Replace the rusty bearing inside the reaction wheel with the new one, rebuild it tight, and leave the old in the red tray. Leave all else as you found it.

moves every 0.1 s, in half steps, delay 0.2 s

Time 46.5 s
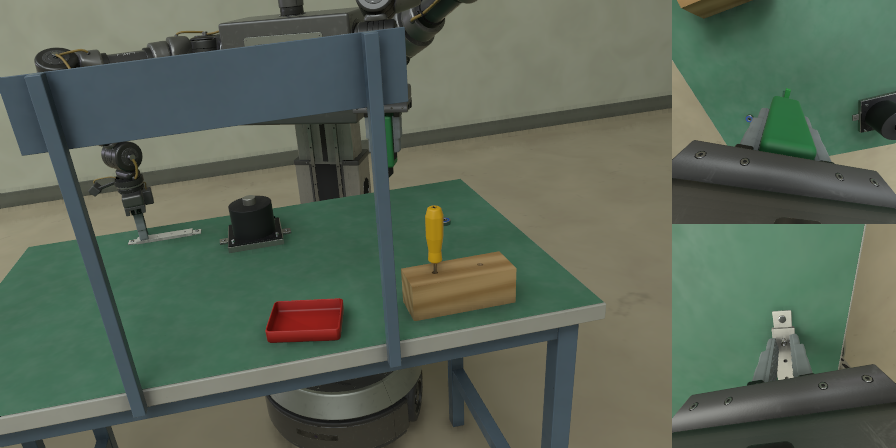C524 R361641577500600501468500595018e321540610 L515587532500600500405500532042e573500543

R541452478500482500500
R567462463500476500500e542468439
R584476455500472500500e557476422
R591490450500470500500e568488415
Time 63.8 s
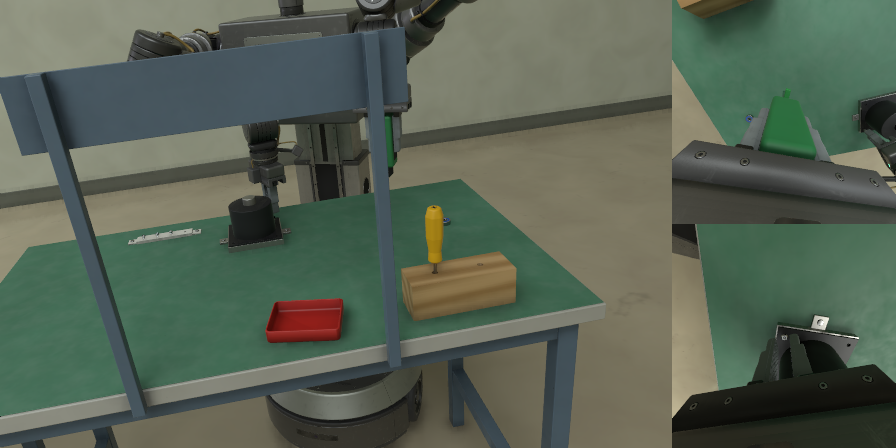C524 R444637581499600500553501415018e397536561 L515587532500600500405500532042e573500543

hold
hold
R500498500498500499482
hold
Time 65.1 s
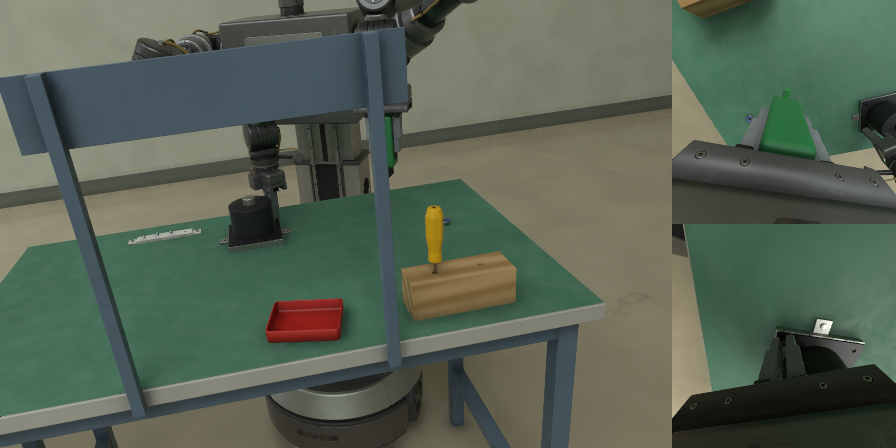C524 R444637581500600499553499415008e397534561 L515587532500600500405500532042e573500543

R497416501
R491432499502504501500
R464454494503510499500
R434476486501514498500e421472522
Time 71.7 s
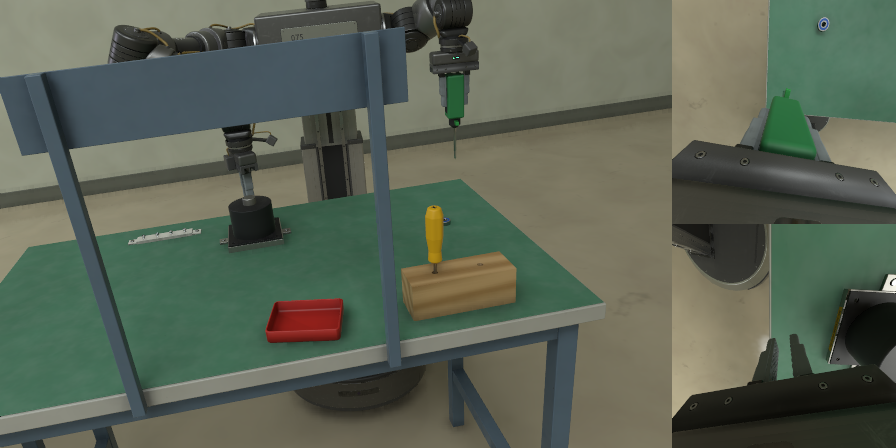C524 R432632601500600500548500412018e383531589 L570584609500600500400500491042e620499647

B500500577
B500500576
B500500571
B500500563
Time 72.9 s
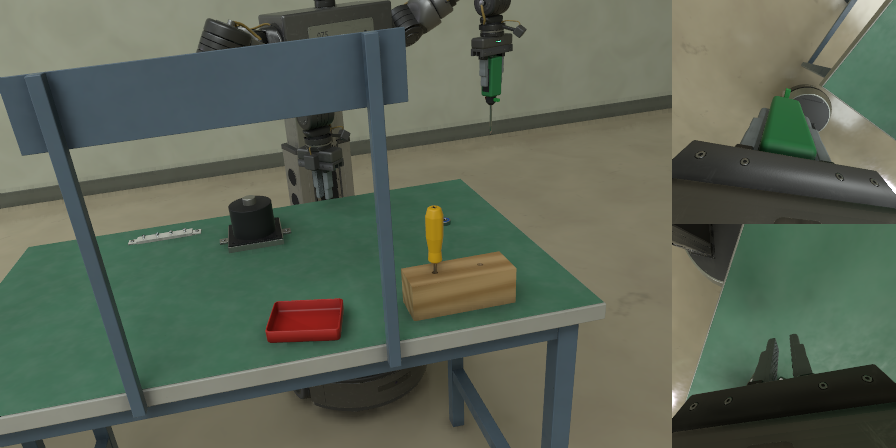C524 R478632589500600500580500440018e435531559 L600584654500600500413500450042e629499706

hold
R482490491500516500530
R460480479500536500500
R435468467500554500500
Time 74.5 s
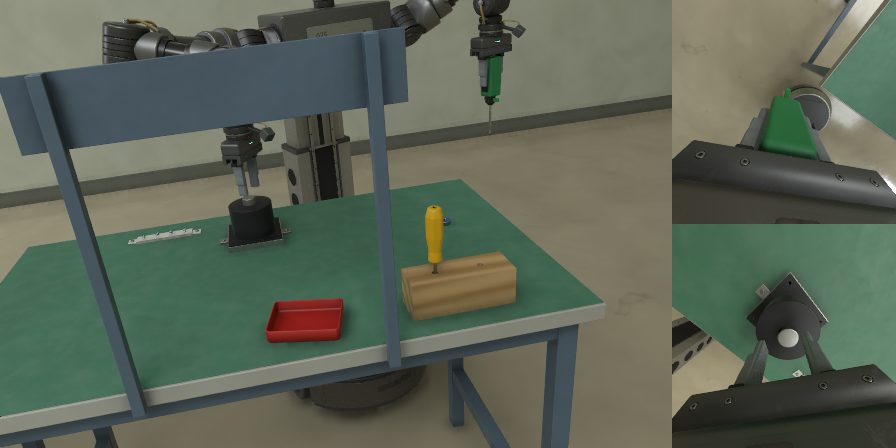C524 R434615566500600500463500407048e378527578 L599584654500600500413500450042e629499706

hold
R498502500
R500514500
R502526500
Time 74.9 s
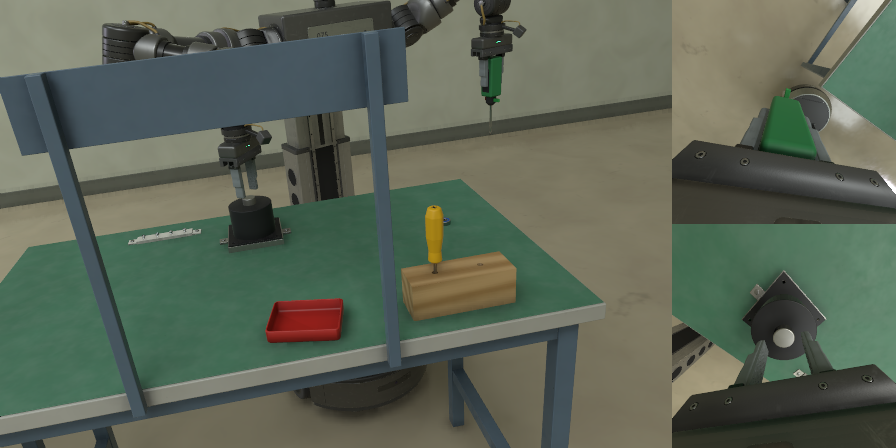C524 R434615566500600500462500408048e378527578 L600584654500600500413500450042e629499706

R500528500
R500524500
hold
R498504502
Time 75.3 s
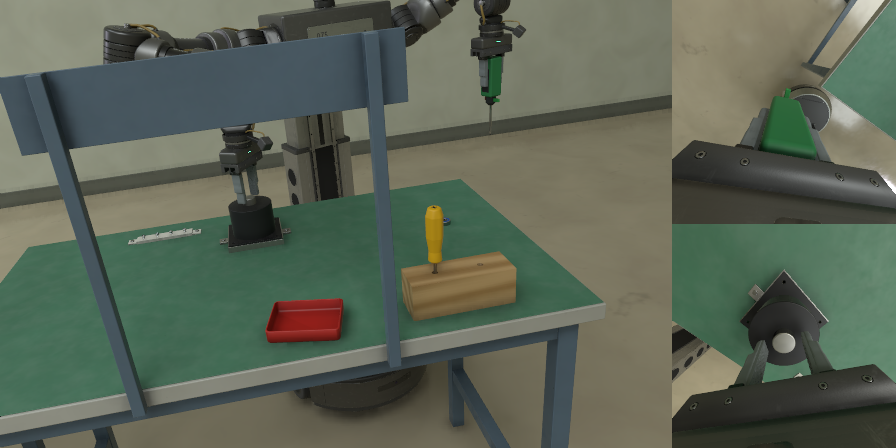C524 R434620566500600500462500407048e379529577 L600584654500600500413500450042e629499706

hold
R500500500500500500471
hold
hold
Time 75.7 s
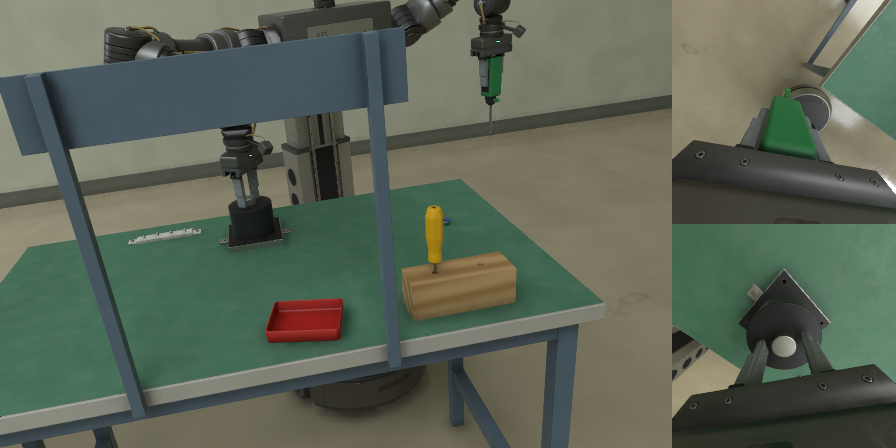C524 R434621566500600500462500407048e379530577 L600584654500600500413500450042e629499706

hold
hold
hold
hold
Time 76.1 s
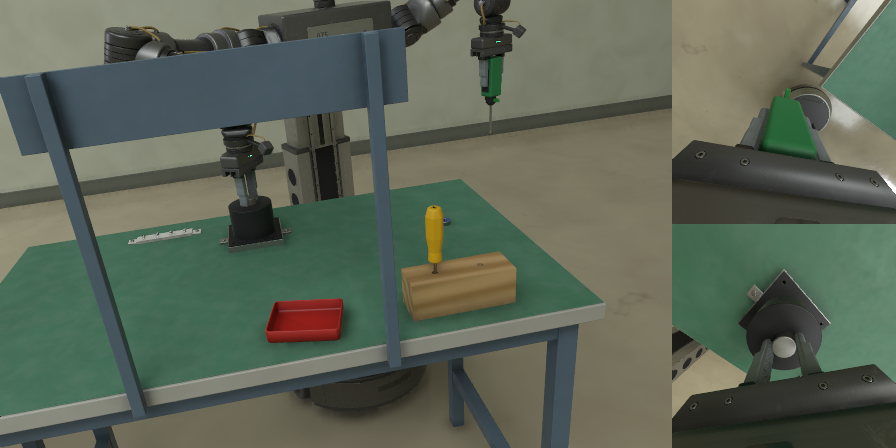C524 R434621566500600500462500407031e379530577 L600584654500600500413500450042e629499706

hold
hold
hold
R500498502
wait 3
R498480500
R498460500
R500434502
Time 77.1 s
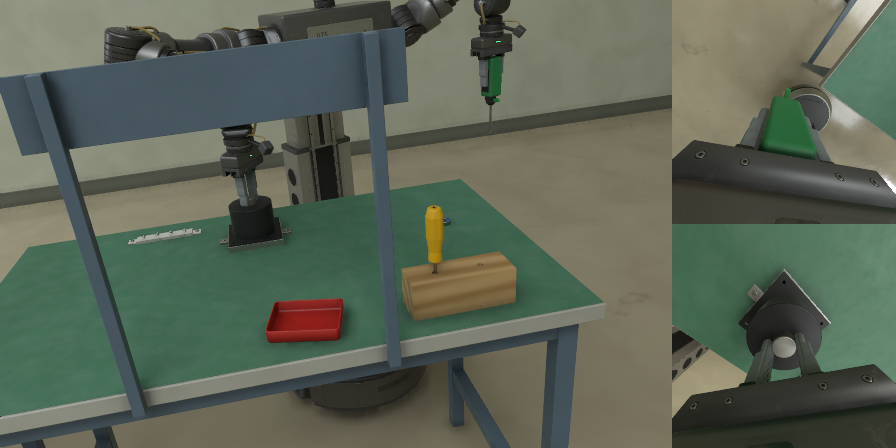C524 R434620566500600500462500407031e379529577 L600584654500600500413500450042e629499706

R500418502e493460516
R500418500
R505430493
R519454470
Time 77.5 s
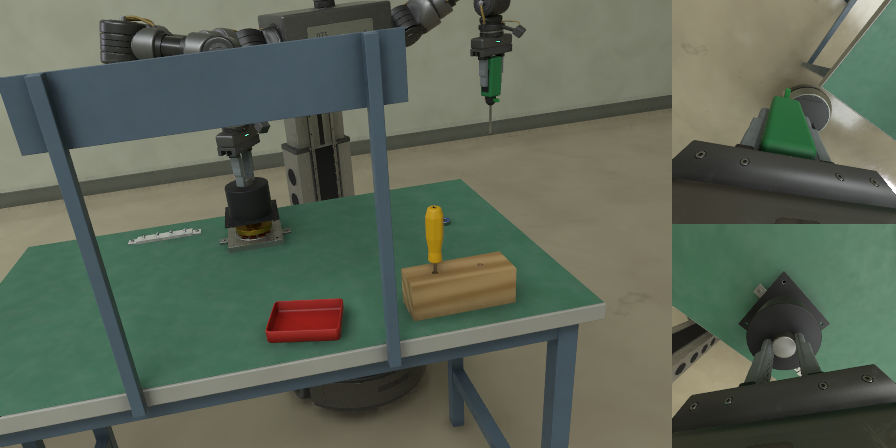C524 R434605566500600500462500407031e377522580 L600584654500600500413500450042e629499706

R537474445
R551496424
R559508412e576480460
R561516410e582486459
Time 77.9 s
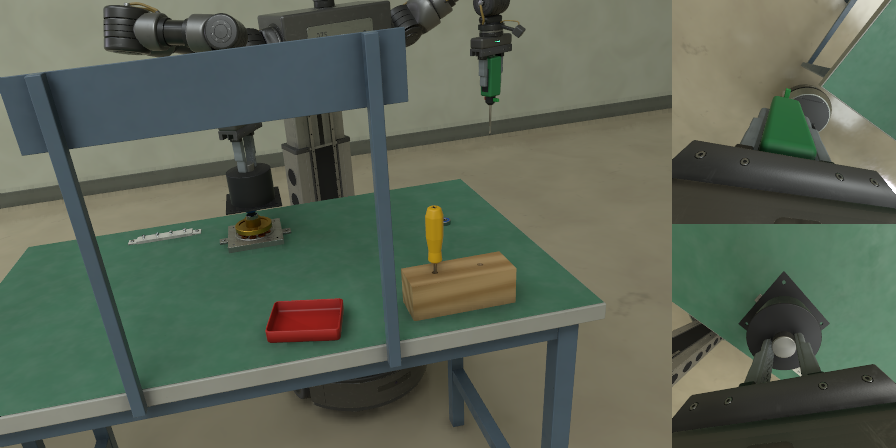C524 R440599556500600501462501408031e385517576 L599584654500600500413500450042e629499706

R559520410e584496460
R558528414e585508462
R554538417e585514466
R549556424
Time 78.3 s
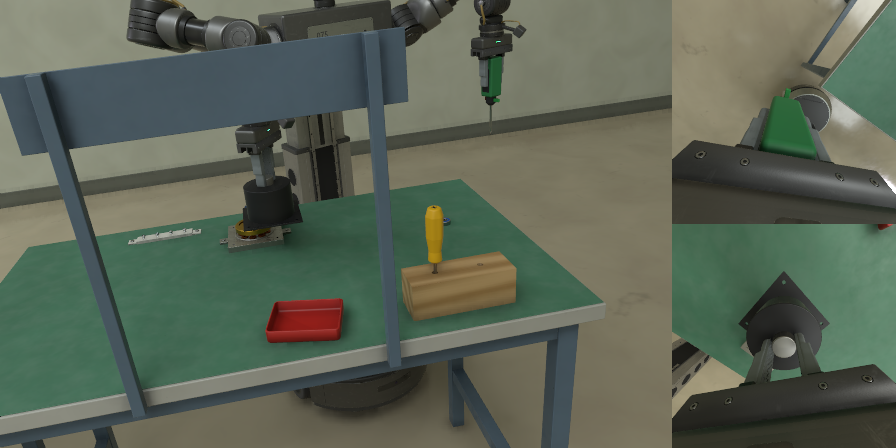C524 R453603537500600501462501407031e403516567 L600584654500600500413500450042e629499706

R541570436
R527576458
R513570479e521556484
R501552494
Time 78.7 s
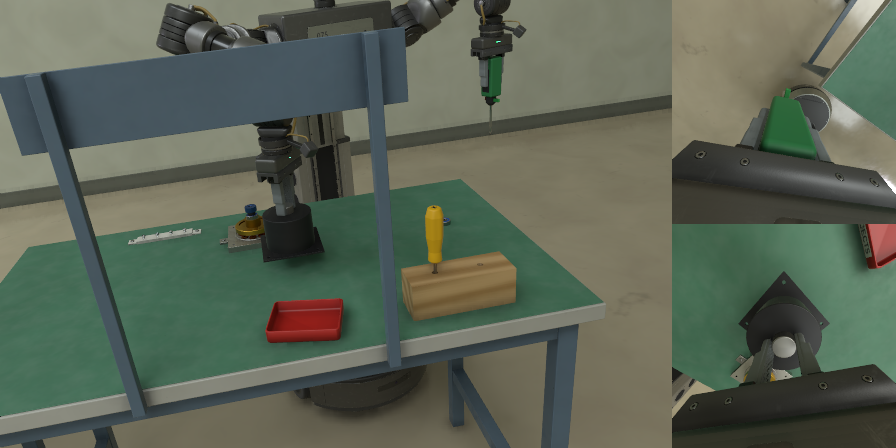C524 R462617524500600501462501407031e419524561 L600584654500600500413500450042e629499706

R496530499
R498512500
R500504502500500500518
hold
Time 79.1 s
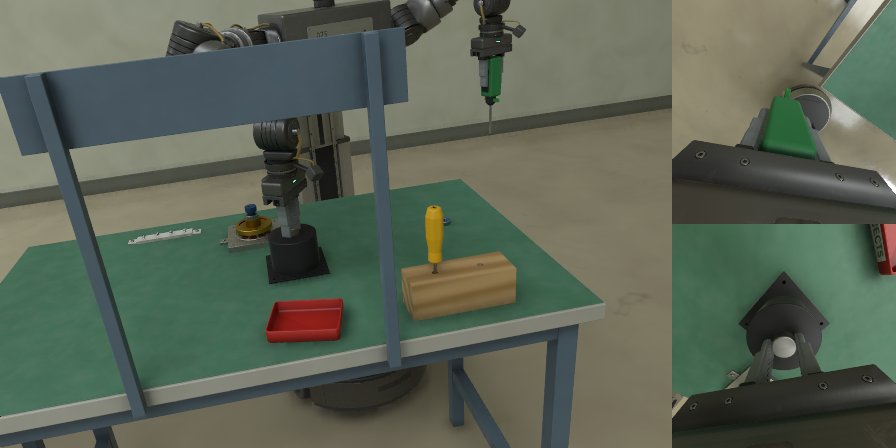C524 R462625523500600500462500407031e420530560 L599584654500600500413500450042e629499705

hold
hold
hold
hold
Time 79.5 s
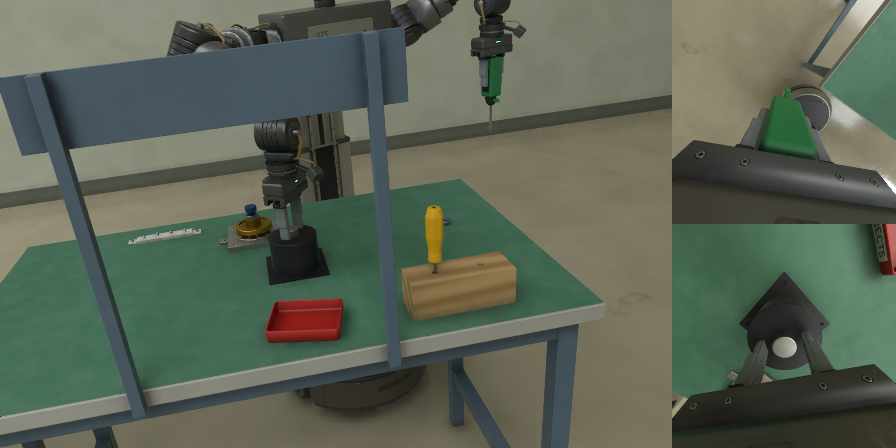C524 R462625523500600500462500407049e420530560 L600584654500600500413500450042e629499705

hold
R500478500
R498458502498504500497
R495454507498524500500
R490466514500548500500
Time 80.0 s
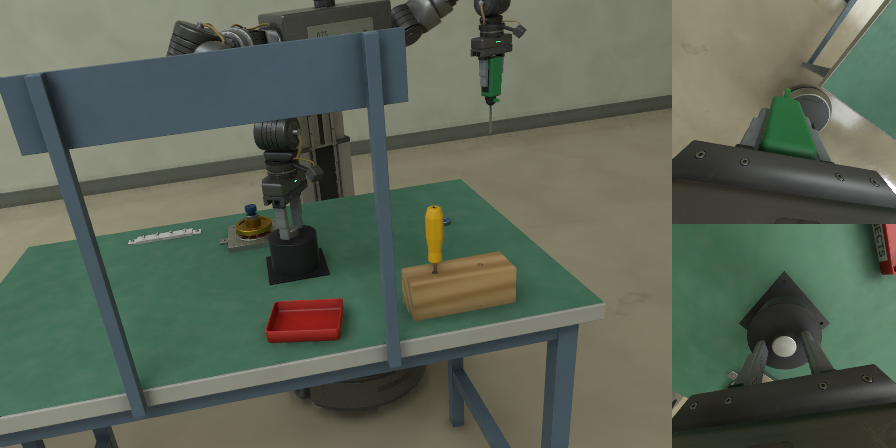C524 R462622523500600500462500408049e419528560 L600584654500600500413500450042e629499705

R482476526502578500500
R476482535502598500500e455500510
R471488542500608500500e450488515
R469492544500610500500e452492515
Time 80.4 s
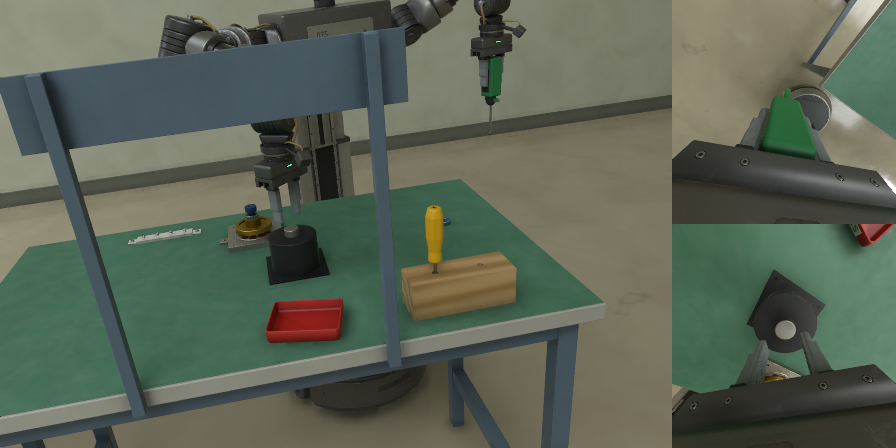C524 R460615527500600500427500431046e412527562 L600584654500600500413500450042e629499706

R470494546500610500500e456494514
R470498546500612500500e454494516
R472500546502610500500e454500516
R469500544502610500500e458506516
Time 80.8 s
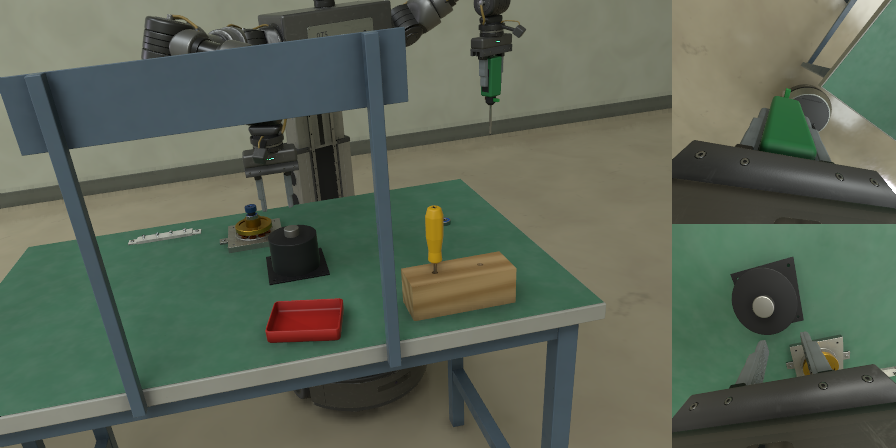C524 R454613536500600499400500504046e402525565 L600584654500600500413500450042e629499705

R469500542500610500500e462496517
R470502546500612500500e462500517
R472500546502610500500e460506517
R469502544502608500500e460512517
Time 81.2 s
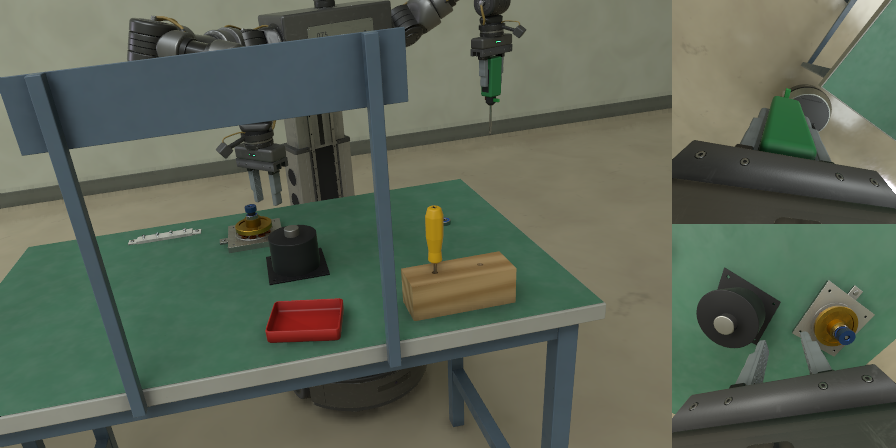C524 R447614545500600499433501574046e393525569 L599584654500600500413500450042e629499706

R469504544502612500500e459510520
R469506544500612500500
R471508544500610500500
R471512544502608500500
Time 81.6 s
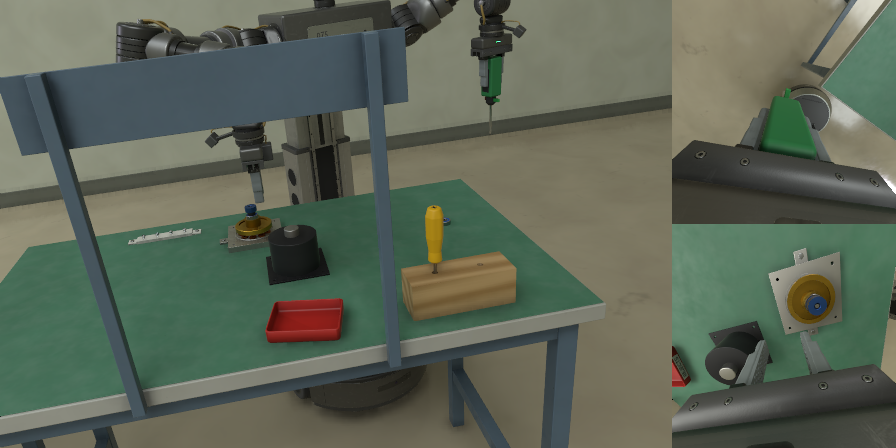C524 R441614555500600500507500600046e385528573 L600584654500600500413500450042e629499706

R473518542502610500500e469514518
R476522537500604500500
R482528526500584500500
R490532514502560500500
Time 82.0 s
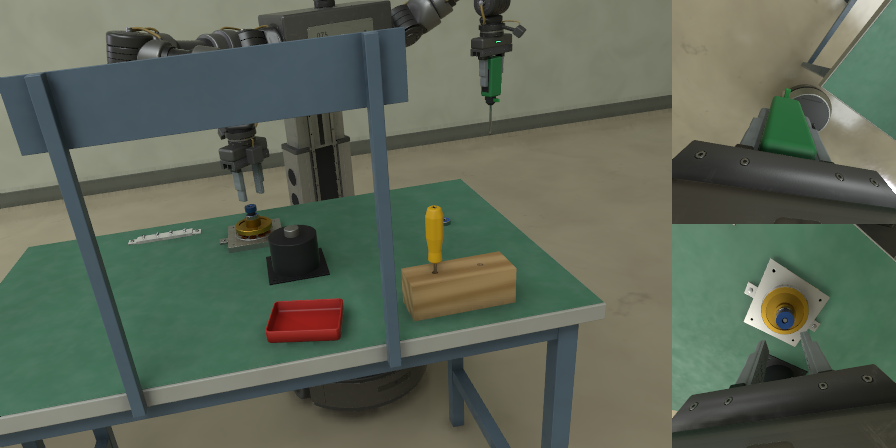C524 R435617564500600500575500566046e379531577 L599584654500600500413500450042e629499706

R497534505502532500500
R500532500500510500471
R500522500
hold
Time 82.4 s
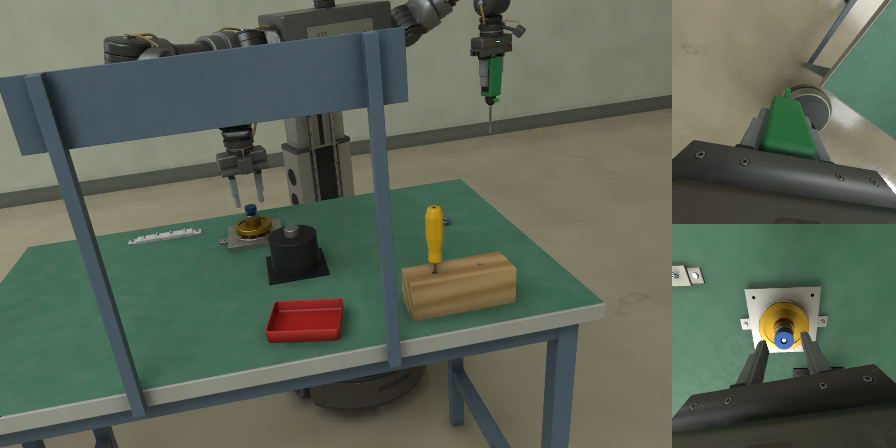C524 R434624566500600500594500534046e378535576 L600584654500600500413500450042e629499706

hold
hold
hold
hold
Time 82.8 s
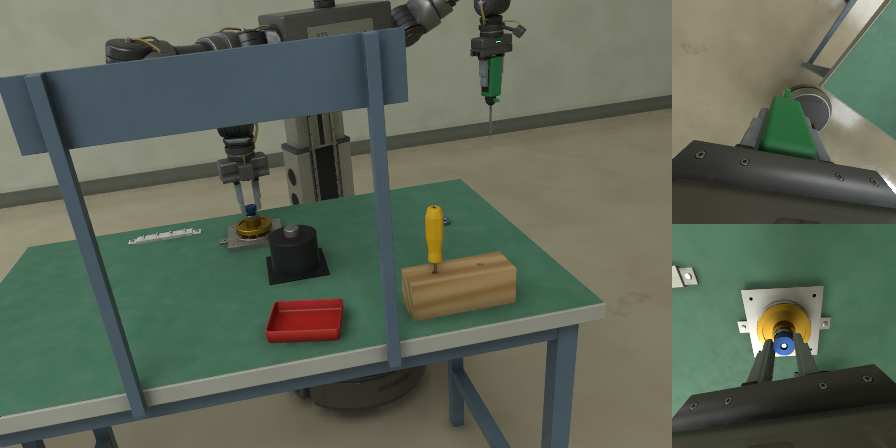C524 R434626566500600500594500534027e378536576 L600584654500600500413500450042e629499706

hold
R500498500500470500500
R500498500500436500500
R500498502500410500500e500494500
R500498502500398500500
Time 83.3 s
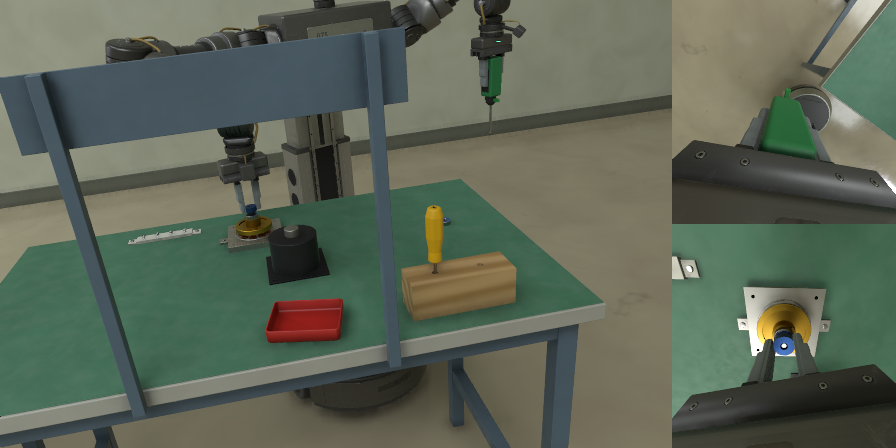C524 R434626566500600500585500553027e378536576 L599584654500600500413500450042e629499706

R500498502500392500500
R500498502500394500500e498496500
R500498502500392500500
R500498502500392500500
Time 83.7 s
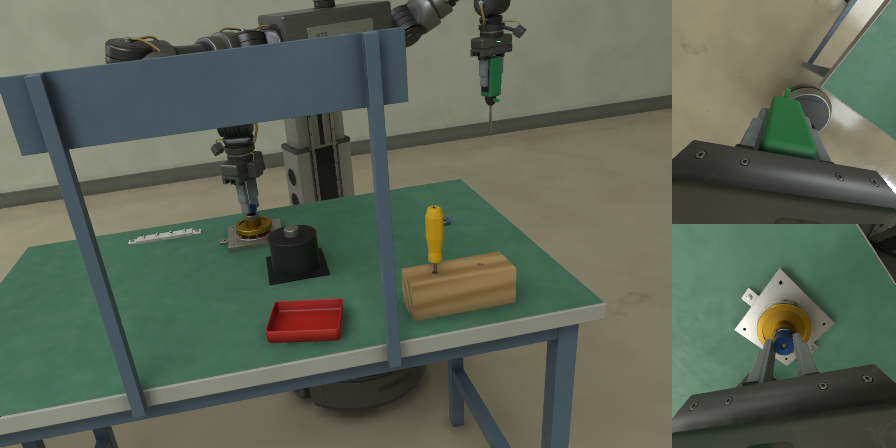C524 R434626566500600500526500597026e378535576 L599584654500600500413500450042e629499706

R500498502500392500500
R500498502500394500500e502494500
R500498502500394500500
R500498502500392500500
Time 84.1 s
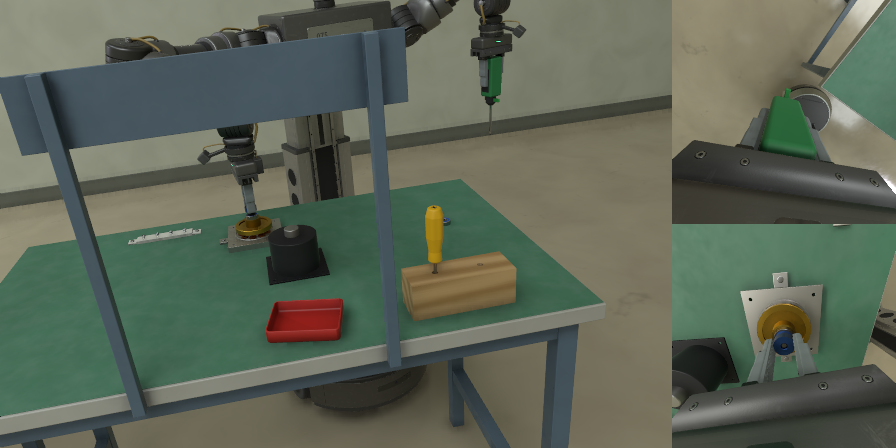C524 R434626566500600500451500587026e378535576 L599584654500600500413500450042e629499706

R500498502500392500500
R500498502500394500500e502494500
R501498504500392500500
R499498504500394500500
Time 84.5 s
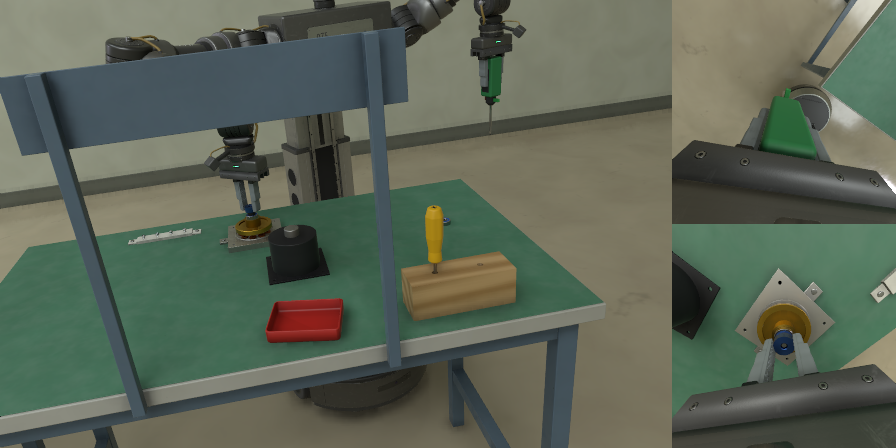C524 R434626566500600500404500527026e379535576 L599584654500600500413500450042e629499706

R499498504500394500500
R499498504500392500500e500498500
R498498502500392500500
R498498502500394500500
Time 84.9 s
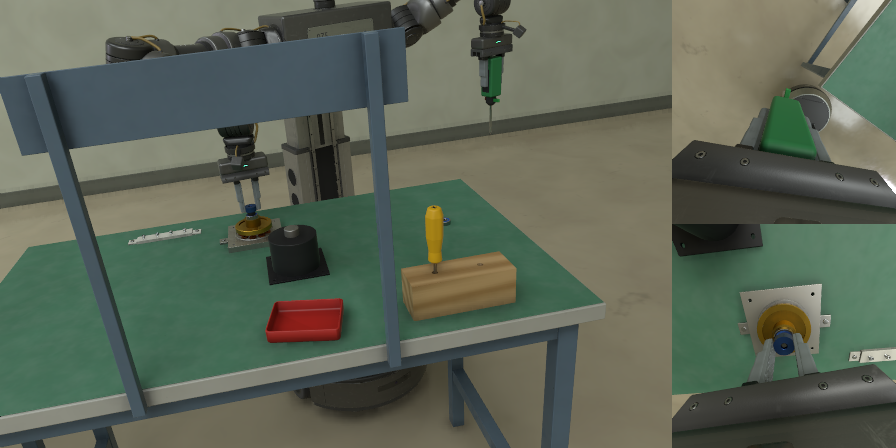C524 R434626566500600500412500452026e379535576 L600584654500600500413500450042e629499706

R498498502500394500500
R498498502500394500500e500492502
R498498502500392500500
R498498502500392500500
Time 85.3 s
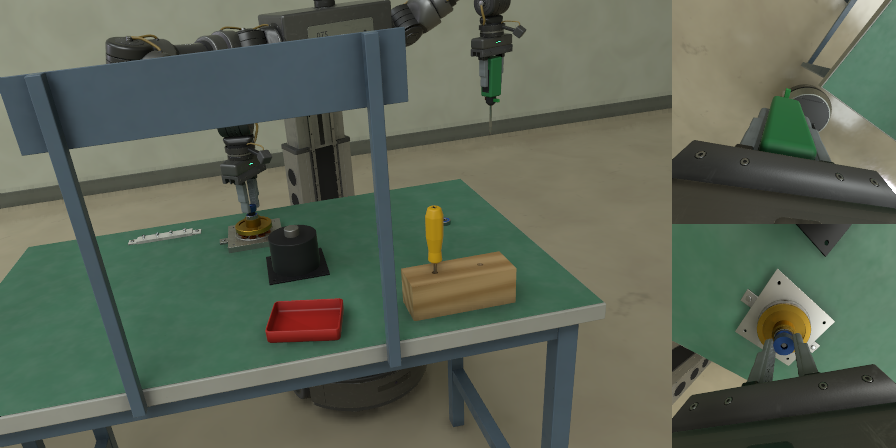C524 R434626566500600500470500405026e379534576 L600584654500600500413500450042e629499706

R498496502500394500500
R498496502500394500500
R498494502500392500500e500494500
R498492502500396500500
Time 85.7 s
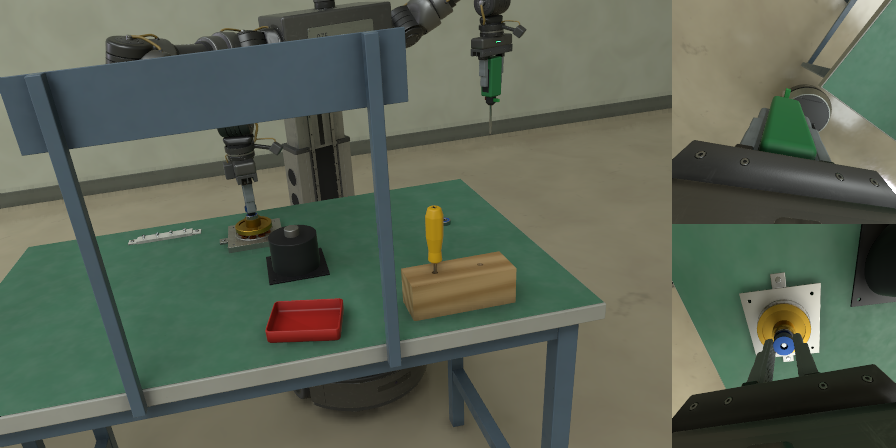C524 R434626566500600500546500411026e379534576 L600584654500600500413500450042e629499706

R498492502500404500500
R498492502500420500500
R498492502500452500500
R498492502500482500500
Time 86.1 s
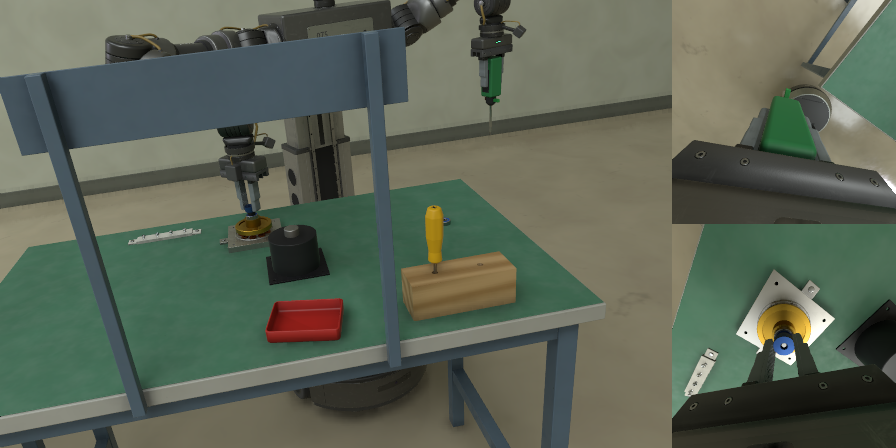C524 R434626566500600500592500460026e378534576 L600584653500600500413500450042e629499705

hold
hold
R498492502500534500510
R498492502500568500500e500492502
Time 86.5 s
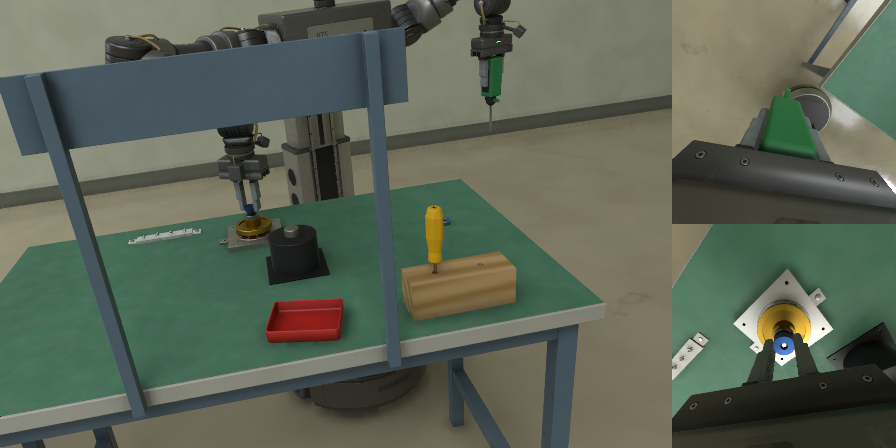C524 R434626566500600500595500468026e378534576 L600584653500600500413500450042e629499706

R498496502500592500500e504492499
R500502500500602500500
R500504498500608500500
R500504498500610500500
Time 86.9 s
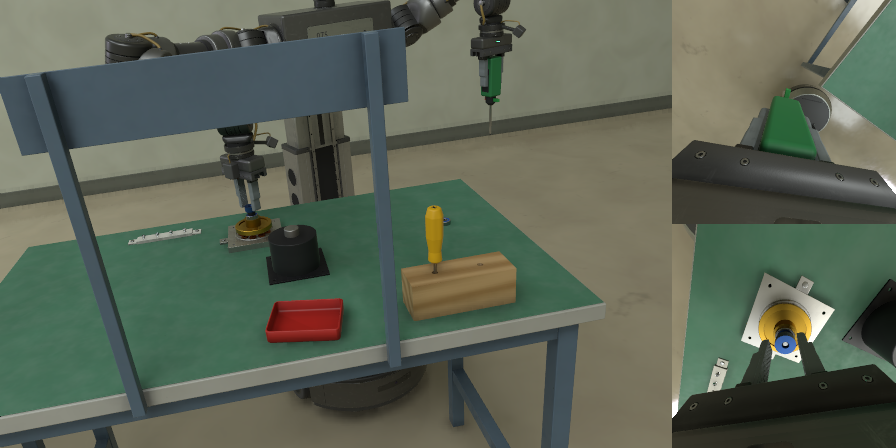C524 R434625567500600500561500421036e379533576 L600584654500600500413500450042e629498705

R500500500500610500500
R498500502500610500500e502498500
R500498502500610500500
R500498500500610500500
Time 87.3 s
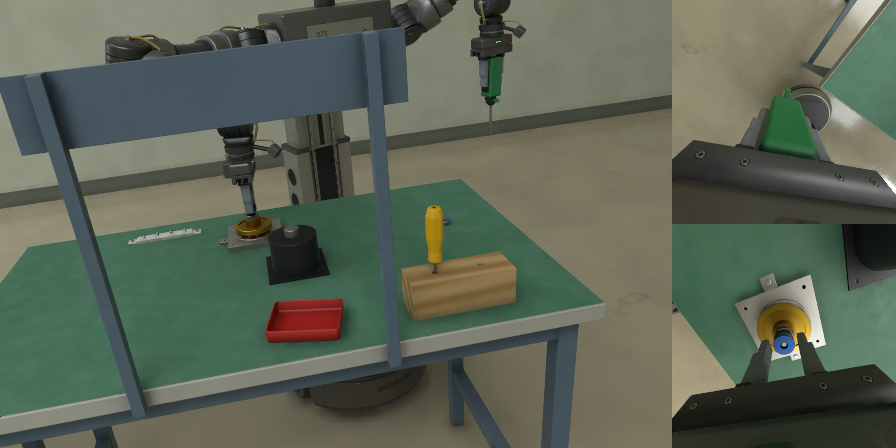C524 R434626566500600500485500401036e378534576 L599584654500600500413500450042e629499705

R500500500500610500500
R500500500500608500500e500498500
R500500500500608500500
R500498500500610500500
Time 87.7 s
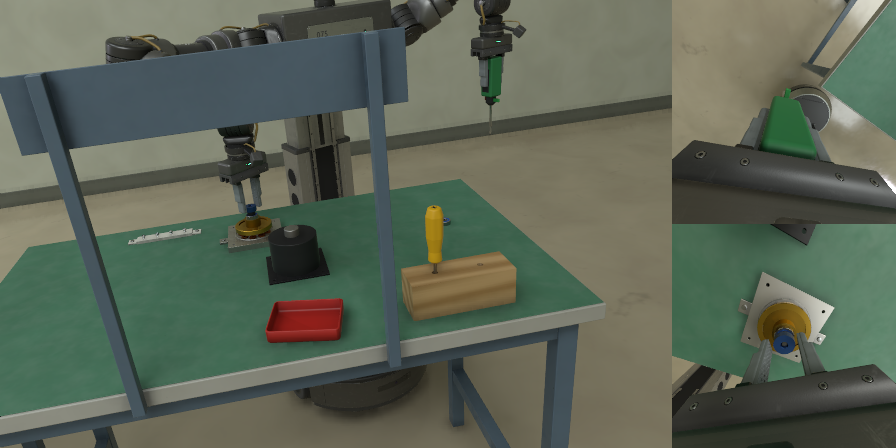C524 R434626566500600500419500441036e379535576 L600584654500600500413500450042e629499705

R498500500500608500500e500498500
R498500500500608500500
R500500500500608500500
R500500502500610500500
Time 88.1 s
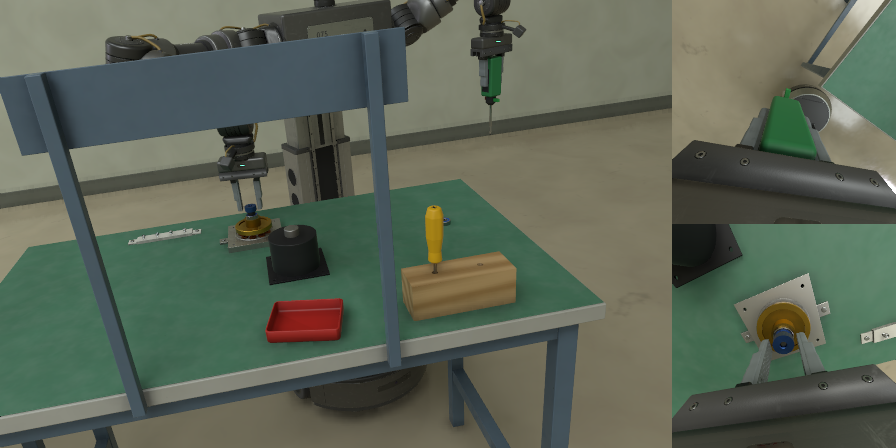C524 R434625566500600500401500516036e378534576 L600584654500600500413500450042e629498705

R500500500500610500500e502496500
R500500500500612500500
R500498500500608500500
R498500502500608500500
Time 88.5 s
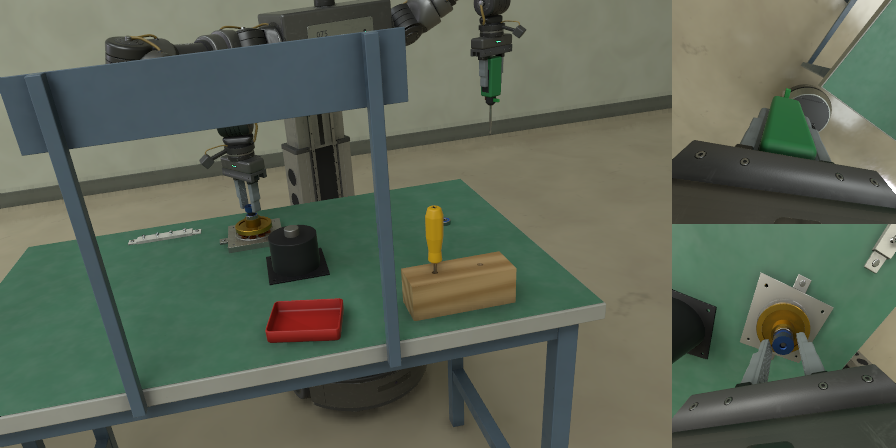C524 R434626566500600500443500582036e378534576 L600584654500600500413500450042e629499705

R498500500500608500500
R500500500500610500500e502498500
R500500500500610500500
R500498500500608500500
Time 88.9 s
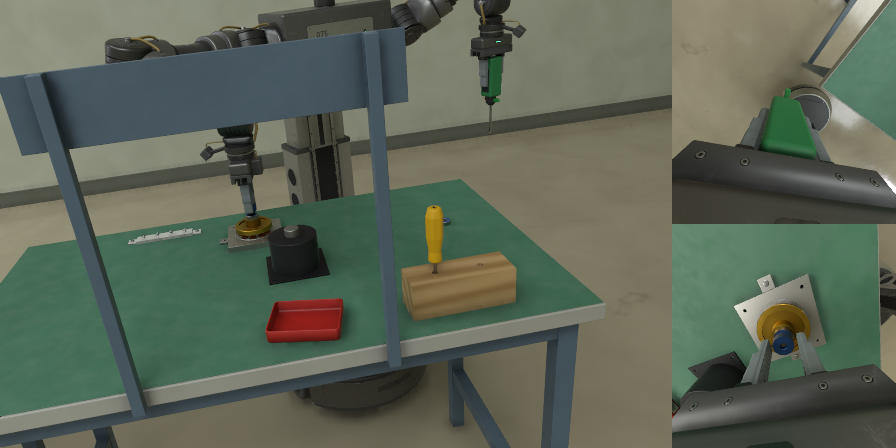C524 R434626566500600500518500598036e378535576 L599584654500600500413500450042e629499705

R500498502500596500500e500498500
R498500502500574500481
R500500500500516500500
R500500500500456500500
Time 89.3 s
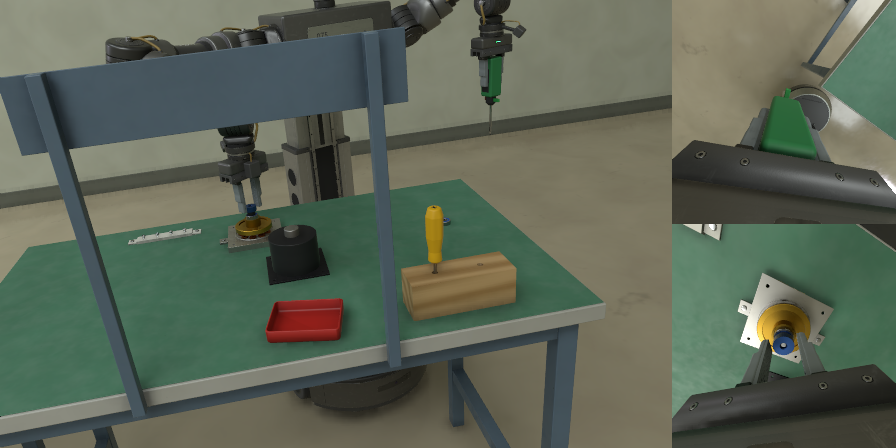C524 R434626566500600500576500565036e378535576 L600584654500600500413500450042e629499706

R500500500500414500500
R500500502500398500500e500496500
R500500502500392500500
R500500502500388500500
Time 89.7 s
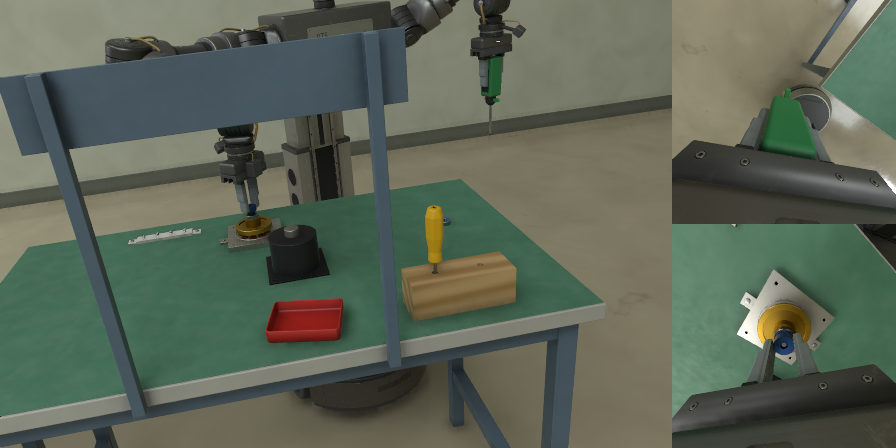C524 R434626566500600499537501593027e378535576 L599584654500600500413500450042e629499706

R500500502502388500500e500498500
R500500502500388500500
R500500502500392500500
R500500502500392500500e502496500
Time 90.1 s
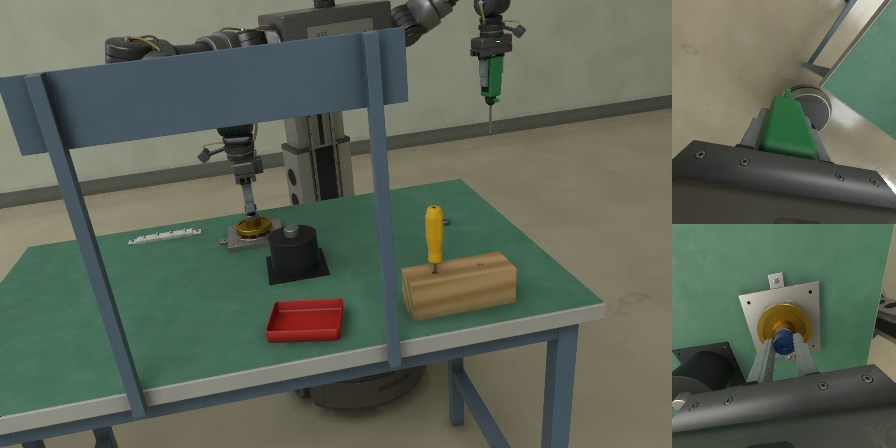C524 R434625566500600499458501591027e378535576 L599584654500600500413500450042e629499706

R501500504500392500500
R501500504500392500500
R501500504500388500500
R501500504500388500500e502498500
